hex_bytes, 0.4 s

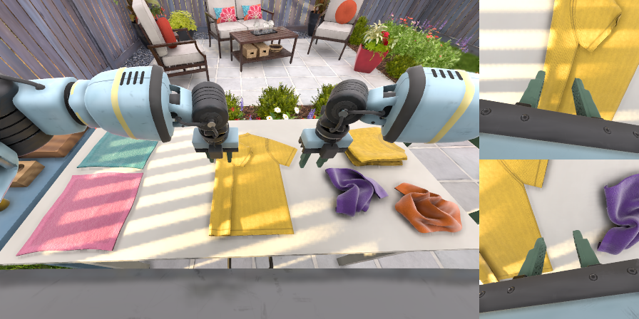R 219 396 301, 0 100 1, 100 0 3, 43. L -59 391 316, 0 98 17, 100 0 1, 43. Base. Head 0 52. Camera 1302, 0 78 62, 100 0 0

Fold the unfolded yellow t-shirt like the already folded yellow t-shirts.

9D183E81A7FB8747FF9AD63EA267D48017927FF9B0800800800800800
